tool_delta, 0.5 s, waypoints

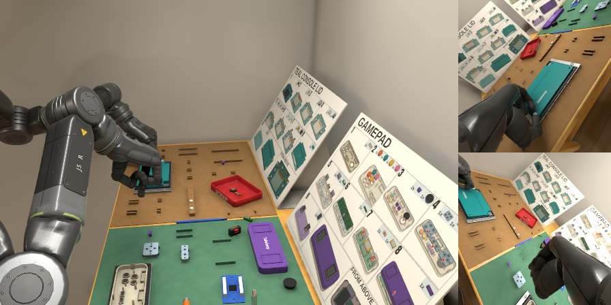R -180 407 725, 0 100 0, 83 0 56, 0, tips 21 44 80, 17 47 124, 6 43 74, -10 40 66, -22 38 60. L -259 521 1104, 0 100 0, -96 0 27, 4, tips 17 -33 106, 18 -61 108, 6 -43 73, -10 -40 64, -22 -40 57. Base. Camera 538, 0 41 91, 100 1 0

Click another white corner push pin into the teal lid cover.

R500500500t501501500i500500500m500500500r500500500l500500500 L499500496500500500501t500501500i500500500m500500502r500500502l500500502 B500500500
